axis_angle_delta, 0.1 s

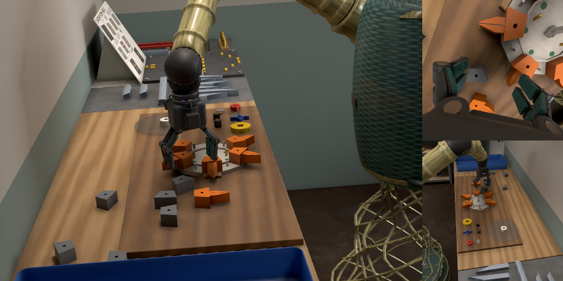R 640 219 84, 0 0 -100, -94 -35 0, 97. Camera 558 1701 704, 2 -93 -36, -100 0 -6

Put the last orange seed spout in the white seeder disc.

position: -2.6 5.1 -0.4; rotation: 0.05 0.01 -1.00 9.0
